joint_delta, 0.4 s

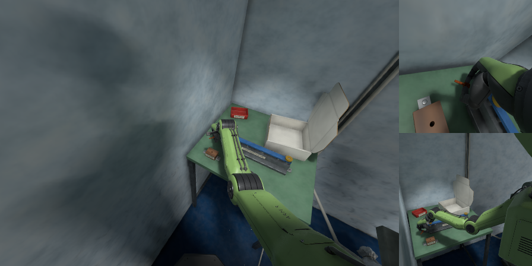R joints 44 -6 50 -56 -6, 717 -78 42, 3 1 -100, 99 16 3, 3, tips 18 34 106, 18 58 108, 6 44 63, -10 42 57. Torso joints 739. Base. Head 1 45. Camera 131 1 677, 70 1 -71, 2 -100 0

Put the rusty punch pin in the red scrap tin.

R466537682442618498t500503498i501495498m500500500r500500500 B500500500
